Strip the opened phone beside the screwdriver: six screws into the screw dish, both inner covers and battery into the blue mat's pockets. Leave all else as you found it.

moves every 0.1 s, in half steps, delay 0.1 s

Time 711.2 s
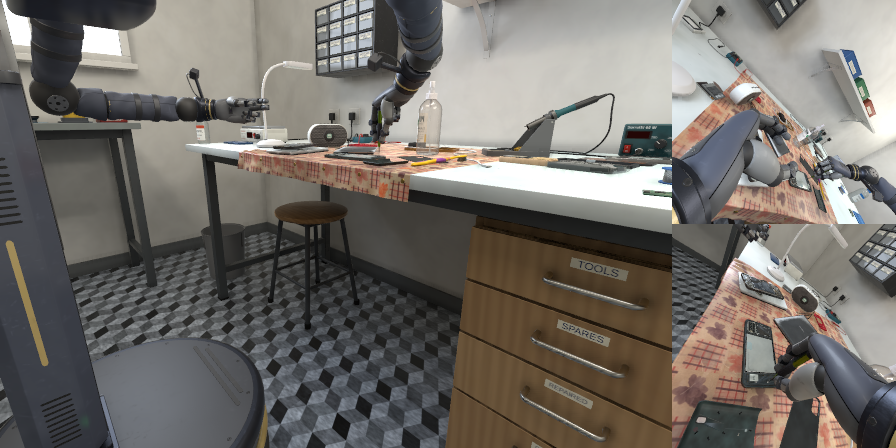C517 R527508472492599515460483590003t515538624i524557625m506554624r490543556l478542551e516447372 L441486519585500447447500415035t515478624i524428625m506428625r490460566l478461559e330483471

R501518498499480502500
R499518497497484501500
R499518497498488499500
hold
R499518497497498501500
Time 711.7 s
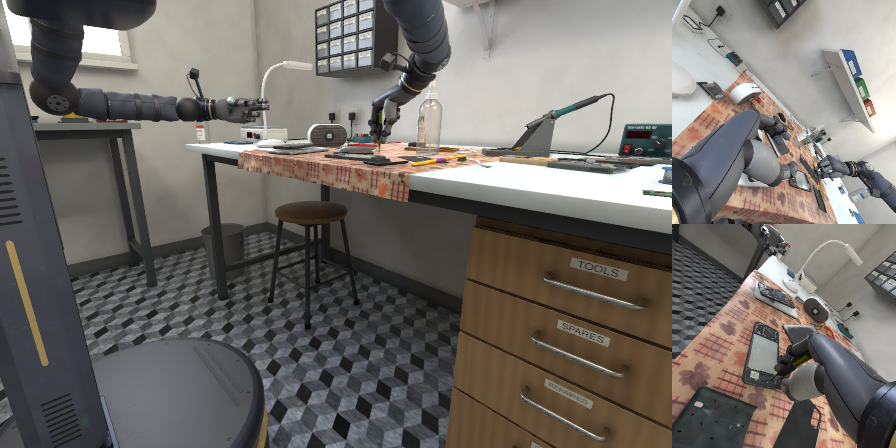C517 R527508472490598514447482583003t515538624i524557625m506554624r490543556l478542551e515448378 L441486520585500447447500415035t515478624i524428625m506428625r490460566l478461559e330483471

hold
hold
Rt501509497i499495498m500497498
Rt500501500i500500501m500499500
Rt500499500i500502500m500502500
Rt500497500i500503500m500503500
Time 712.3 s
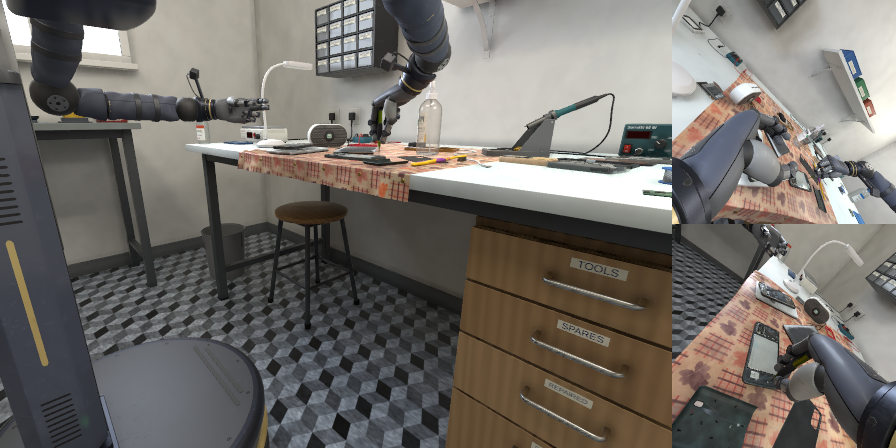C517 R527508472490598514447483583004t515537624i524558625m506554624r490543556l478542551e515448378 L442486520585500447447500415035t515478624i524428625m506428625r490460566l478461559e330483471

R499518497t500497500i500504500m500504500
Rt500493500i500507500m500509500r500499502l500499501
Ri500505500m500509501r500497503l501497503
Rt500495500r500498506l501498505
Rr500499504
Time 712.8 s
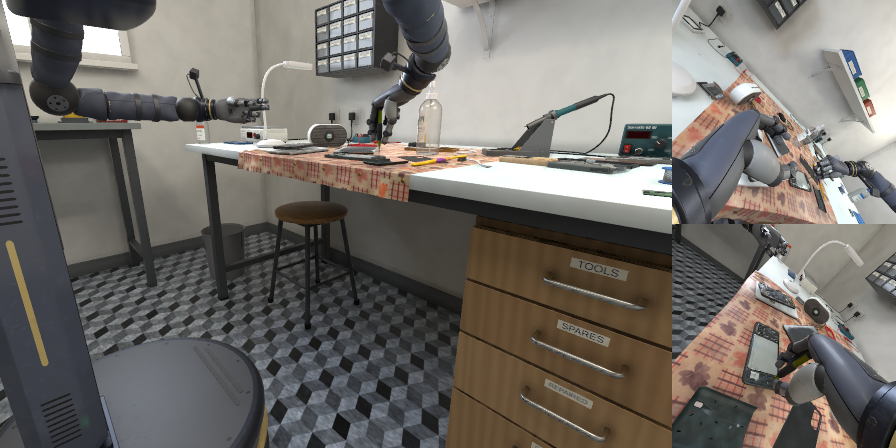C517 R527508472489598514447483583019t515530624i524565625m506563625r490541557l478540552e515448378 L441486520585500447447500415035t515478624i524428625m506428625r490460566l478461559e330483471

Rr500500503l500500502
R500518496497510501500r500500502l500500502
R500518496497530501500r500500502
R499518494497544501500r500500502e505496451
R497518493498550499500r500500502l501500502e508488450
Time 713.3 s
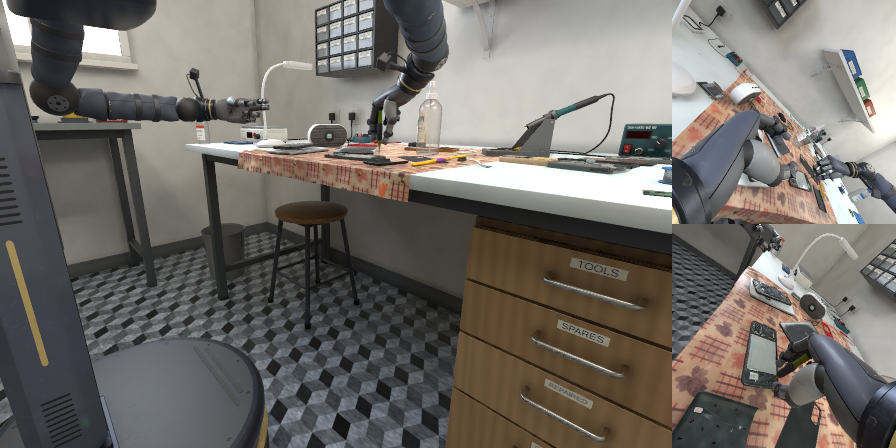C517 R527508472491598515456483588022t515528624i524565625m506566625r490540563l478539557e516448375 L441486520585500447447500415035t515478624i524428625m506428625r490460566l478461559e330483471

R496520495498554499500r500500502
R495520497497554501500r500500502
R493520496499550502500l500500501e497504475
R495520497499546502500e489524481
R495520497497548501500e483536486
